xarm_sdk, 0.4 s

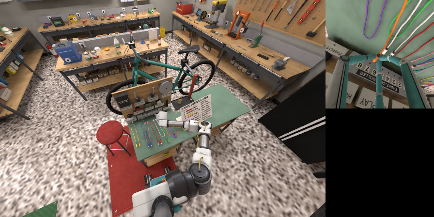R 667 -166 79, 49 6 -87, -13 99 0, 4, tips 0 -19 198, 3 1 201, -4 0 200. Base. Camera 12 -31 1167, 57 -17 -81, -30 -95 -1
arm.set_servo_cartesian([667.3, -165.9, 79.1, -180.0, 29.7, -172.7])
arm.set_gripper_position(22)
arm.move_thumb(0.0, -18.7, 197.9)
arm.move_index(3.0, 0.7, 200.5)
arm.move_middle(-4.1, -0.2, 200.1)
base.move(0.0, 0.0, 0.0)

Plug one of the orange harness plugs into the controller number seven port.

arm.set_servo_cartesian([719.5, -157.9, 47.7, -179.9, 30.3, -172.6])
arm.set_gripper_position(126)
arm.move_thumb(0.0, -2.2, 192.9)
arm.move_index(-24.9, -14.3, 185.6)
arm.move_middle(23.7, -13.1, 186.2)
base.move(0.1, 0.0, 0.0)
